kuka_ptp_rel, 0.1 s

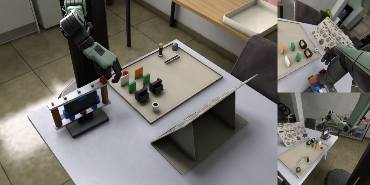R joints -7 9 105 30 -91 -50, 544 170 956, 1 0 -100, 45 90 0, 50, tips 20 22 149, 31 91 150, 8 91 149, -13 49 79. Torso joints 760. Base. Camera 1455 265 1778, -70 3 -71, 4 100 1

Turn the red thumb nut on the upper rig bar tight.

PTP_REL {A1 1.07, A2 0.56, A3 -0.75, A4 0.42, A5 -0.32, A6 -0.94}
GRIP(50.0)
